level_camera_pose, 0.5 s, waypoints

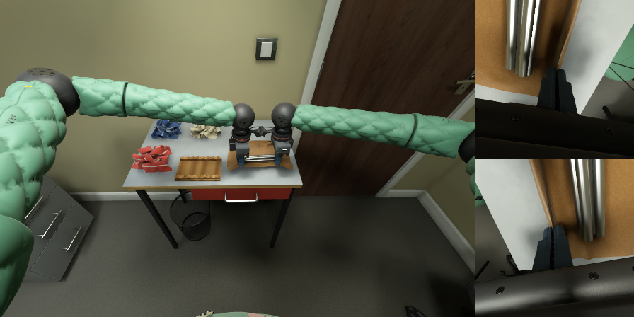R 160 585 540, 1 100 -9, -7 9 99, 2. L 14 584 531, 1 100 -9, 7 -9 -99, 2. Base. Head 0 46. Camera 1418, 0 72 69, 100 0 0
R540646385501600491493509599002 L504646383501600491507491401002 B500500500 E500500

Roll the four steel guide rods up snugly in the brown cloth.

R540643391503594466494534594005 L504643389502594466507465406000
